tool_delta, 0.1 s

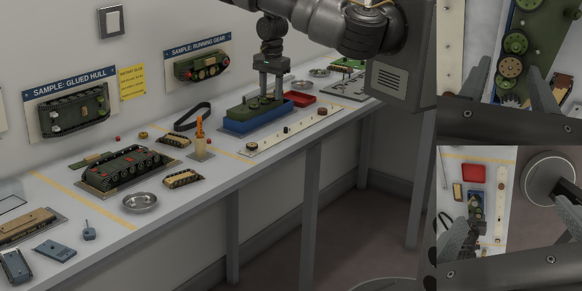R 426 187 1787, 0 100 0, 92 0 -40, 110. L 154 604 1685, 0 100 0, -74 0 67, 46. Base. Camera 694, -1 42 91, 100 2 0

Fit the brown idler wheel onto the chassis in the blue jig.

R500500500 L489492481
